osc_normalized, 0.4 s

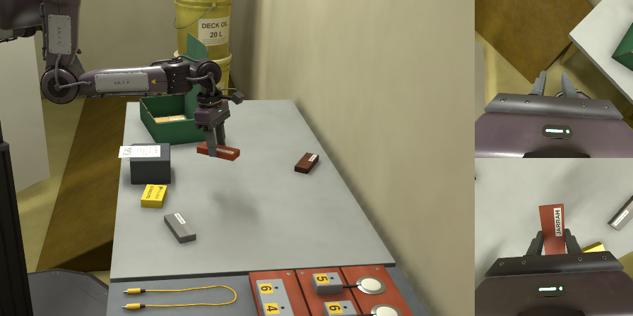R 310 -498 126, 5 -17 -98, -96 -28 0, 41. L 403 278 150, 47 0 -88, 0 -100 0, 30. Base. Camera -729 -1484 776, 68 60 -43, 67 -74 3

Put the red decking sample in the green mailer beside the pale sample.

[0.272, 0.534, 0.000, -0.001, -0.001, 0.303, 0.43, -0.001, 0.002, 0.000, 0.000, 0.000, 0.000, 0.45, 0.000, 0.000, 0.000]
